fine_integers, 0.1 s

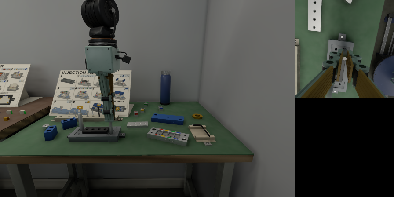R 602 -357 879, 0 0 -100, -100 2 0, 10. Base. Camera 97 -494 1089, 96 -1 -28, -1 -100 -1
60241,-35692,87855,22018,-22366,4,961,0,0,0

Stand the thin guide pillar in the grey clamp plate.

60241,-35691,86355,22034,-22362,23,20,4,0,0
